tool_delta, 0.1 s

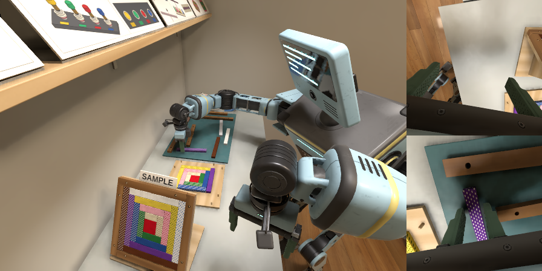R -125 638 863, 0 100 1, 10 -1 99, 31. L 110 440 256, 0 100 1, -86 0 51, 110. Base. Camera 666, -2 55 84, 100 3 0

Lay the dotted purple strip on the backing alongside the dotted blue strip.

R500500500500500500484 L500500500 B500500500
